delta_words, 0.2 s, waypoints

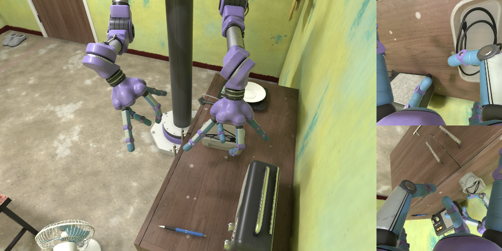R -130 610 599, 52 84 -15, 81 -54 -24, 25, tips 0 -22 179, 143 0 160, 0 22 179, -146 0 157. L 133 638 501, -4 94 -33, -27 31 91, 56, tips 0 37 168, 145 0 159, 0 -38 168, -146 0 157. Camera 720, 0 73 69, 100 0 0

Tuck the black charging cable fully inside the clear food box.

R right 0 open 1t500500500i503500497m500500500r500500500 L right 3 down 3 away 15 tipaway 3 close 1t500500500i502500498m500500500r501500501
